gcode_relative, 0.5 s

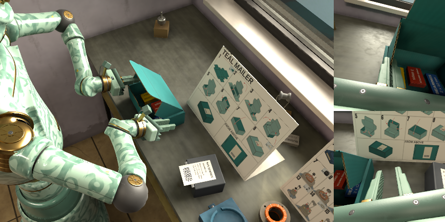R 515 -175 140, 89 5 -45, 17 -96 24, 25. L 500 111 108, 96 1 -26, 1 -100 -1, 2. Base. Camera 215 -784 1116, 26 55 -80, 90 -43 0

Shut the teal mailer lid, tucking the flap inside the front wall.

T1 G91 G1 X36.6 Y0.3 Z29.4 A-11.9 B13.4 C8.2 S33.5
T2 G91 G1 X0.0 Y0.0 Z0.0 A0.0 B0.0 C0.0 S0.0
